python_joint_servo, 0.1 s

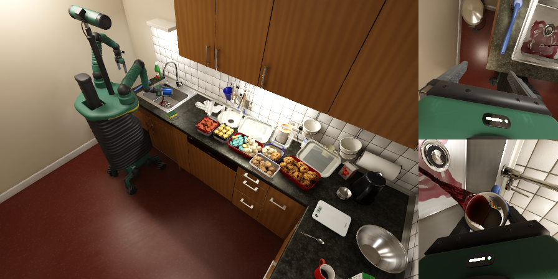R joints -25 68 5 106 -135 61 48, 610 -75 935, 86 -23 -46, 52 43 74, 78. L joints 29 20 -1 112 1 48 -31, 402 396 1114, 0 0 -100, 0 -100 0, 110. Torso joints 776. Base. Camera -677 -1740 2298, 54 44 -72, 64 -77 1
right.servo_j([-0.428, 1.185, 0.088, 1.848, -2.351, 1.070, 0.840])
right.gripper.move(0.078)
left.servo_j([0.510, 0.341, -0.022, 1.956, 0.011, 0.843, -0.539])
left.gripper.move(0.110)
torso.move(0.776)
base.move(0.000, 0.000, 0.000)

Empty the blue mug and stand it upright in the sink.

right.servo_j([-0.455, 1.261, 0.102, 1.825, -2.361, 1.255, 0.784])
right.gripper.move(0.068)
left.servo_j([0.509, 0.341, -0.022, 1.958, 0.011, 0.841, -0.538])
